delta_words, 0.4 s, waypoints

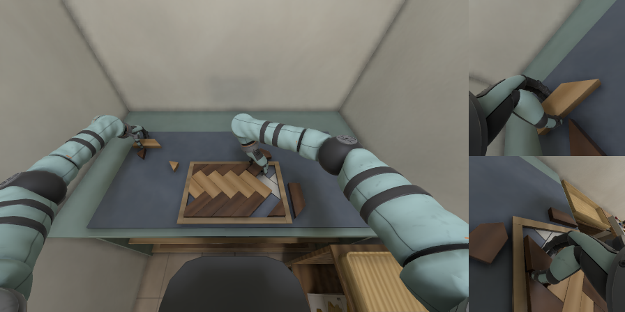R 93 531 371, -7 99 13, 71 14 -69, 39, tips 13 13 104, 20 64 105, 6 64 105. L -432 537 528, 0 100 0, -1 0 -100, 41, tips 13 -10 105, 20 -64 105, 5 -64 105. Base. Head 0 45. Camera 570, 0 77 63, 100 0 0

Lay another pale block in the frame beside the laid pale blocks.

R right 1 down 1 away 1 tipaway 3 tipleft 3 close 15t501523495i499488498m499488497 L up 20 near 1 close 17t501475495i499512498m499512497 B500500500
